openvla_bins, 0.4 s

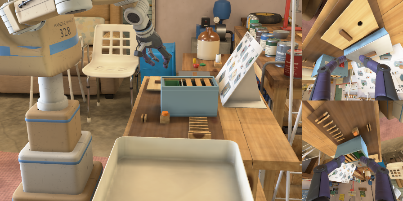R 27 -130 1310, 30 62 72, -84 -19 51, 37, tips 0 -27 146, 0 26 146. L 47 -212 1846, 44 90 -5, 68 -30 67, 32, tips 0 25 146, 0 -24 147. Base. Camera 608, 0 -94 -35

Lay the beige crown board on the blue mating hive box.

126 131 121 128 128 128 74 128 128 128 128 128 128 101 161 126 122 39 97 66 128 128 128 128 128 128 128 128 128
